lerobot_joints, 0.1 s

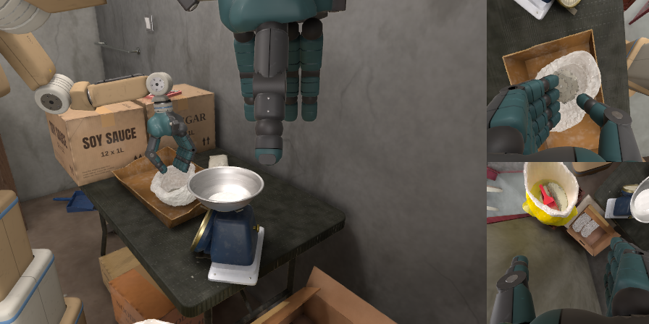R joints 73 28 40 17 -112 -80, 713 -358 1261, 5 -8 -100, 23 97 -6, 156, tips 0 -96 181, 43 93 184, 14 93 184, -14 93 184, -43 93 184. L joints 12 19 90 28 -95 31, 483 298 902, 9 -16 -98, -90 -44 -1, 33, tips 0 31 180, 43 -28 184, 14 -28 184, -14 -28 184, -43 -28 184. Torso joints 709. Camera 642 -774 1392, 7 91 -41, 100 -7 1
{"right_j1.pos": 73.4, "right_j2.pos": 27.8, "right_j3.pos": 40.0, "right_j4.pos": 17.3, "right_j5.pos": -111.8, "right_j6.pos": -79.6, "right_grip.pos": 100, "right_thumb_x.pos": 0.0, "right_thumb_y.pos": -95.9, "right_thumb_z.pos": 180.6, "right_index_x.pos": 42.7, "right_index_y.pos": 92.9, "right_index_z.pos": 183.7, "right_middle_x.pos": 14.2, "right_middle_y.pos": 92.9, "right_middle_z.pos": 183.7, "right_ring_x.pos": -14.2, "right_ring_y.pos": 92.9, "right_ring_z.pos": 183.7, "right_little_x.pos": -42.7, "right_little_y.pos": 92.9, "right_little_z.pos": 183.7, "left_j1.pos": 11.7, "left_j2.pos": 18.5, "left_j3.pos": 90.3, "left_j4.pos": 27.8, "left_j5.pos": -95.4, "left_j6.pos": 30.8, "left_grip.pos": 21, "left_thumb_x.pos": 0.0, "left_thumb_y.pos": 31.0, "left_thumb_z.pos": 180.3, "left_index_x.pos": 42.7, "left_index_y.pos": -27.6, "left_index_z.pos": 183.6, "left_middle_x.pos": 14.2, "left_middle_y.pos": -27.6, "left_middle_z.pos": 183.6, "left_ring_x.pos": -14.2, "left_ring_y.pos": -27.6, "left_ring_z.pos": 183.6, "left_little_x.pos": -42.7, "left_little_y.pos": -27.6, "left_little_z.pos": 183.6, "t1.pos": 709.1}

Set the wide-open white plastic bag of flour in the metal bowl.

{"right_j1.pos": 73.4, "right_j2.pos": 27.8, "right_j3.pos": 40.0, "right_j4.pos": 17.4, "right_j5.pos": -111.8, "right_j6.pos": -79.6, "right_grip.pos": 100, "right_thumb_x.pos": 0.0, "right_thumb_y.pos": -95.8, "right_thumb_z.pos": 180.6, "right_index_x.pos": 42.7, "right_index_y.pos": 92.8, "right_index_z.pos": 183.7, "right_middle_x.pos": 14.2, "right_middle_y.pos": 92.8, "right_middle_z.pos": 183.7, "right_ring_x.pos": -14.2, "right_ring_y.pos": 92.8, "right_ring_z.pos": 183.7, "right_little_x.pos": -42.7, "right_little_y.pos": 92.8, "right_little_z.pos": 183.7, "left_j1.pos": 12.2, "left_j2.pos": 18.4, "left_j3.pos": 89.3, "left_j4.pos": 27.4, "left_j5.pos": -95.6, "left_j6.pos": 29.1, "left_grip.pos": 21, "left_thumb_x.pos": 0.0, "left_thumb_y.pos": 31.5, "left_thumb_z.pos": 180.4, "left_index_x.pos": 42.7, "left_index_y.pos": -27.7, "left_index_z.pos": 183.5, "left_middle_x.pos": 14.2, "left_middle_y.pos": -27.7, "left_middle_z.pos": 183.5, "left_ring_x.pos": -14.2, "left_ring_y.pos": -27.7, "left_ring_z.pos": 183.5, "left_little_x.pos": -42.7, "left_little_y.pos": -27.7, "left_little_z.pos": 183.5, "t1.pos": 709.1}
